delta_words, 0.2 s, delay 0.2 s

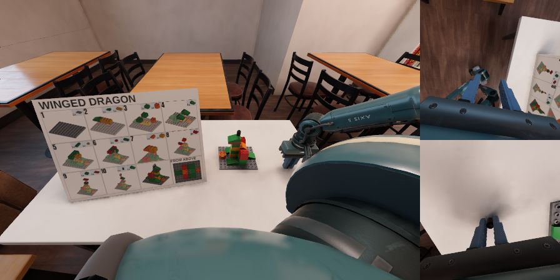R 321 486 361, 0 100 0, -100 0 0, 14. L -431 258 -10, 0 100 0, 10 0 100, 40. Base. Head -30 44. Camera 504, 0 69 72, 100 0 0

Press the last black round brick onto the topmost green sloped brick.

R left 5 up 66 away 2 tipaway 0 close 14 L right 0 B500500500 E500500
